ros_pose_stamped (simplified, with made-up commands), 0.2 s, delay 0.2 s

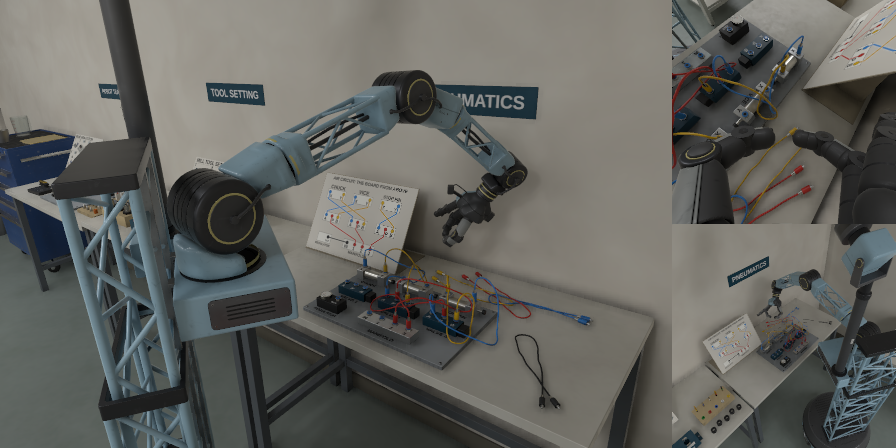R 726 399 173, -53 31 -79, 41 91 8, 21, tips 0 -23 158, 30 122 159, 0 21 160, -30 124 157. Camera 58 -880 795, 23 90 -37, 96 -27 -6
pose: {position: {x: 0.7259, y: 0.3995, z: 0.1727}, orientation: {x: -0.187, y: -0.927, z: -0.105, w: 0.309}}
gripper: {position: 0.0205}
thumb: {thumb_x: 0.0000, thumb_y: -0.0230, thumb_z: 0.1577}
index: {index_x: 0.0303, index_y: 0.1221, index_z: 0.1594}
middle: {middle_x: 0.0000, middle_y: 0.0209, middle_z: 0.1602}
ring: {ring_x: -0.0303, ring_y: 0.1244, ring_z: 0.1570}

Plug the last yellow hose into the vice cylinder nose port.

pose: {position: {x: 0.7329, y: 0.4000, z: 0.1403}, orientation: {x: -0.334, y: -0.887, z: -0.158, w: 0.277}}
gripper: {position: 0.0203}
thumb: {thumb_x: 0.0000, thumb_y: -0.0230, thumb_z: 0.1578}
index: {index_x: 0.0303, index_y: 0.1255, index_z: 0.1559}
middle: {middle_x: 0.0000, middle_y: 0.0205, middle_z: 0.1608}
ring: {ring_x: -0.0303, ring_y: 0.1239, ring_z: 0.1575}
